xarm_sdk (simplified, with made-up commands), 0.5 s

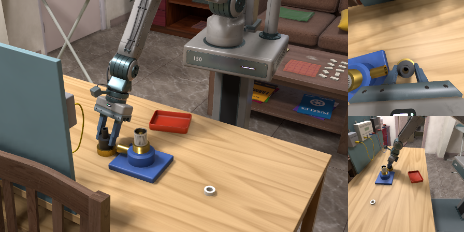R 708 -154 46, 40 -10 -91, -23 -97 1, 43. Base. Camera 1674 485 787, -80 -34 -50, -40 92 1
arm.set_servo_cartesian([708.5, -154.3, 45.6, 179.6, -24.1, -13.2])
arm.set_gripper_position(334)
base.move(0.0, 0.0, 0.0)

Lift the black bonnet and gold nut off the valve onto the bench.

arm.set_servo_cartesian([708.4, -154.9, 38.2, 179.6, -24.1, -13.2])
arm.set_gripper_position(288)
base.move(0.1, 0.0, 0.0)
